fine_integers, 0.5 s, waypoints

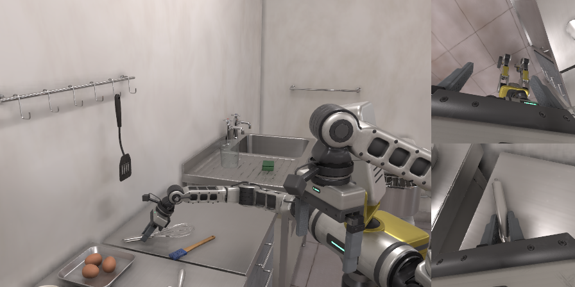R 516 -611 -13, 60 -14 -79, -23 -97 -1, 19. L 376 223 381, 0 0 -100, 0 -100 0, 110. Camera 760 646 719, -39 -88 -28, -91 40 -1
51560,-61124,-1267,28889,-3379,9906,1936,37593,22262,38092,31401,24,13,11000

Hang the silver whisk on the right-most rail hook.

51573,-61134,3415,28874,-3367,9928,0,37592,22255,42637,31405,18,11,11000
